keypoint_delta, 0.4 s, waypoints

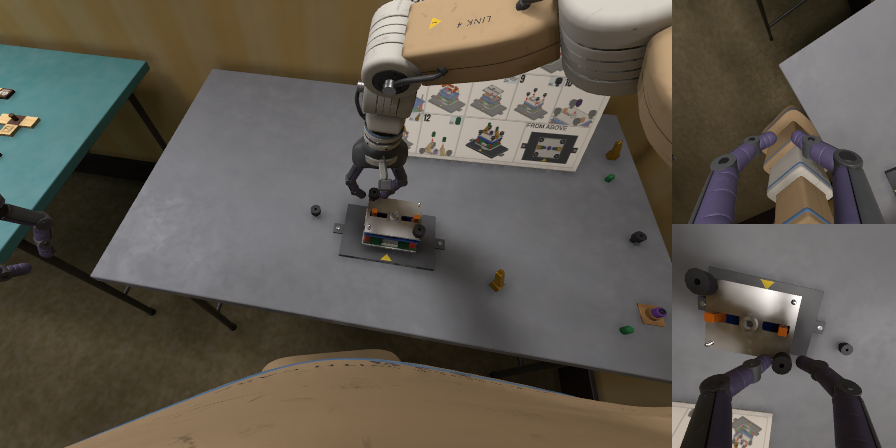R 75 517 369, 1 100 0, -100 1 2, 27, tips 0 -23 146, 0 21 147. L -421 410 180, 0 100 -1, 63 0 78, 16, tips 0 17 146, 0 -16 146. Base. Head -5 60. Camera 626, 0 87 50, 100 0 0

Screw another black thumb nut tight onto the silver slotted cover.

R501500500481500544516500457t500500500i500500500 L500500500502500504496500497t500499500
